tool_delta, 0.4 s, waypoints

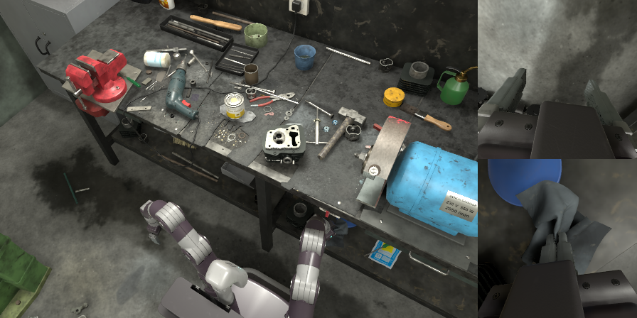R 290 1744 804, 40 89 21, 48 -1 -88, 6. L -506 1677 807, 0 100 0, 36 0 93, 94. Camera 1763, -7 81 58, 100 8 0

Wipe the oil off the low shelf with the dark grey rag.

R489471500504499493497 L499500500
